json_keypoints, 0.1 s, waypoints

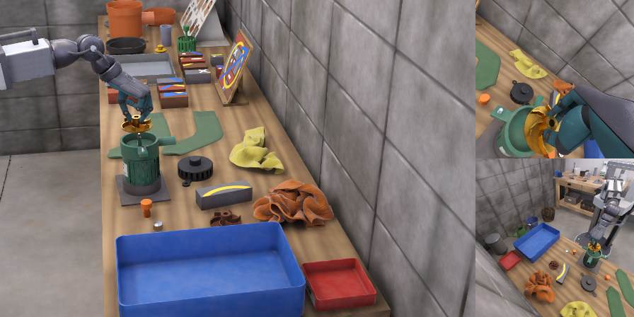R 658 295 240, -1 -1 -100, 99 12 -1, 18, tips 15 28 122, 24 62 123, 6 60 123, -8 29 64, -17 31 56. Base. Camera 982 -1387 990, -2 89 -46, 100 3 1
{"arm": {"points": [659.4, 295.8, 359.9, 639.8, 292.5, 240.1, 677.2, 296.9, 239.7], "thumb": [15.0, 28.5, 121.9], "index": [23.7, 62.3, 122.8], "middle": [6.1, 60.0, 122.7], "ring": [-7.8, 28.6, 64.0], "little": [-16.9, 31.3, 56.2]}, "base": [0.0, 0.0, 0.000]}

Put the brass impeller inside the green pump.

{"arm": {"points": [658.9, 311.6, 343.3, 646.4, 308.9, 223.5, 668.5, 313.5, 223.2], "thumb": [18.4, 50.7, 113.7], "index": [22.1, 51.1, 120.1], "middle": [5.8, 50.5, 118.2], "ring": [-7.9, 28.7, 62.6], "little": [-16.4, 31.4, 56.9]}, "base": [-0.7, 0.1, 0.000]}
